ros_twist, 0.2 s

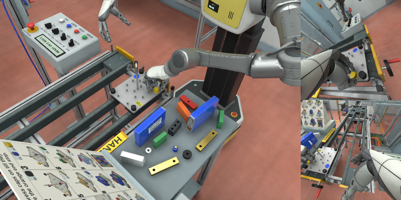R 564 -229 173, -25 46 -85, 96 -1 -29, 104, tips 9 -10 133, 25 112 135, 7 113 135, -11 113 131. L 586 63 51, 0 1 -100, -50 87 0, 22, tips 15 -29 134, 26 -67 135, 6 -68 135, -11 -47 61. Base. Camera 1049 573 815, -41 -48 -78, -77 64 0

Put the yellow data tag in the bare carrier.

right_twist: {linear: {x: 0.000, y: 0.000, z: 0.000}, angular: {x: 0.00, y: 0.00, z: 0.00}}
right_gripper: {position: 0.104}
right_thumb: {thumb_x: 0.000, thumb_y: 0.000, thumb_z: 0.000}
right_index: {index_x: 0.000, index_y: 0.000, index_z: 0.000}
right_middle: {middle_x: 0.000, middle_y: 0.000, middle_z: 0.000}
right_ring: {ring_x: 0.000, ring_y: 0.000, ring_z: 0.000}
left_twist: {linear: {x: 0.026, y: 0.057, z: 0.082}, angular: {x: -0.02, y: -0.03, z: 0.17}}
left_gripper: {position: 0.028}
left_thumb: {thumb_x: 0.003, thumb_y: -0.008, thumb_z: 0.000}
left_index: {index_x: 0.000, index_y: -0.001, index_z: 0.000}
left_middle: {middle_x: 0.000, middle_y: -0.001, middle_z: 0.000}
left_ring: {ring_x: 0.000, ring_y: 0.005, ring_z: 0.010}
cmd_vel: {linear: {x: 0.000, y: 0.000}, angular: {z: 0.00}}
